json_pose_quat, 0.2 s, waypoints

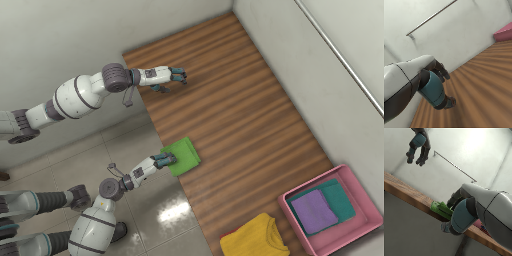R 539 9 9, 79 0 -62, 62 0 79, 42, tips 22 26 153, 30 87 155, 6 90 154. L 692 256 143, 48 -7 -87, -87 11 -49, 60, tips 21 -18 153, 30 -98 155, 6 -98 154. Base. Camera 527 -260 1148, 14 30 -94, 90 -43 0
{"right": {"position": [0.539, 0.009, 0.009], "rotation": [0.310, 0.634, 0.637, 0.310], "gripper": 0.042, "thumb": [0.022, 0.026, 0.153], "index": [0.030, 0.087, 0.155], "middle": [0.006, 0.090, 0.154]}, "left": {"position": [0.692, 0.256, 0.143], "rotation": [0.164, -0.639, 0.728, -0.190], "gripper": 0.060, "thumb": [0.021, -0.018, 0.153], "index": [0.030, -0.098, 0.155], "middle": [0.006, -0.098, 0.154]}, "base": [0.000, 0.000, 0.000]}

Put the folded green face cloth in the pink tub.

{"right": {"position": [0.538, 0.009, 0.011], "gripper": 0.034, "thumb": [0.022, 0.029, 0.153], "index": [0.030, 0.081, 0.155], "middle": [0.006, 0.086, 0.154]}}
